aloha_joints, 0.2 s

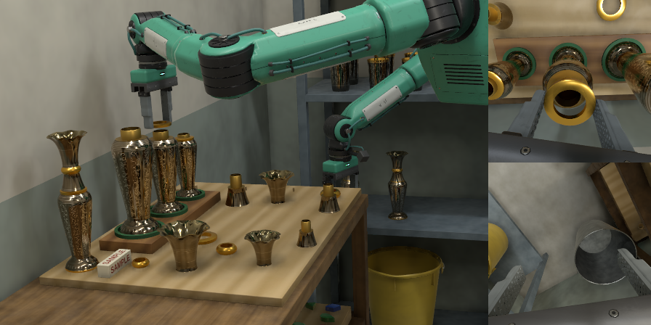R joints 64 27 -105 82 -112 62 -116, 561 -127 746, 0 0 -100, 0 100 0, 110. L joints 70 59 -61 84 78 -100 32, 632 470 1079, -1 0 -100, -18 98 0, 58. Torso joints 737. Base. Camera -692 1599 1394, 67 -71 -24, -74 -67 -6
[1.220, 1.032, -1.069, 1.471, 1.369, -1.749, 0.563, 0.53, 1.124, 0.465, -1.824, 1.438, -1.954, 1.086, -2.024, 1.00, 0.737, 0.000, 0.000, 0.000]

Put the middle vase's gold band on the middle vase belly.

[1.219, 1.033, -1.080, 1.472, 1.365, -1.734, 0.563, 0.44, 1.122, 0.464, -1.824, 1.435, -1.953, 1.085, -2.026, 1.00, 0.738, 0.000, 0.000, 0.000]
